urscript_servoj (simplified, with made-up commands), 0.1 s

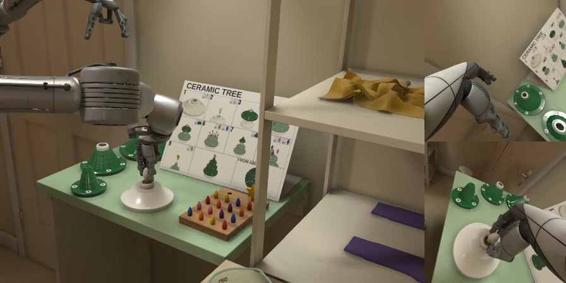R joints 78 57 -88 102 107 -38 -32, 639 -137 87, 0 -2 -100, 16 99 -2, 27, tips 15 29 134, 25 72 136, 6 72 135, -11 43 71. L joints 76 58 -41 106 66 -97 56, 697 239 409, 0 0 -100, -100 0 0, 104, tips 9 10 133, 26 -112 135, 6 -113 135, -11 -44 72. Torso joints 821. Base. Camera 86 -1229 655, 54 76 -36, 82 -57 2
right: servoj([1.3665, 0.9957, -1.5350, 1.7757, 1.8685, -0.6681, -0.5547])
right: rq_move(189)
right: set_thumb([0.015, 0.029, 0.134])
right: set_index([0.025, 0.072, 0.136])
right: set_middle([0.006, 0.072, 0.135])
right: set_ring([-0.011, 0.043, 0.071])
left: servoj([1.3236, 1.0167, -0.7103, 1.8584, 1.1460, -1.6940, 0.9768])
left: rq_move(0)
left: set_thumb([0.009, 0.010, 0.133])
left: set_index([0.026, -0.112, 0.135])
left: set_middle([0.006, -0.113, 0.135])
left: set_ring([-0.011, -0.044, 0.072])
set_torso([0.821])
set_base([0.000, 0.000, 0.0000])

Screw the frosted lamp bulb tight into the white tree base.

right: servoj([1.3110, 0.9093, -1.3782, 1.5956, 2.0810, -0.9749, -1.0351])
right: rq_move(188)
right: set_middle([0.006, 0.073, 0.135])
left: servoj([1.3230, 1.0174, -0.7096, 1.8584, 1.1469, -1.6934, 0.9764])
set_base([0.000, 0.000, 0.0002])
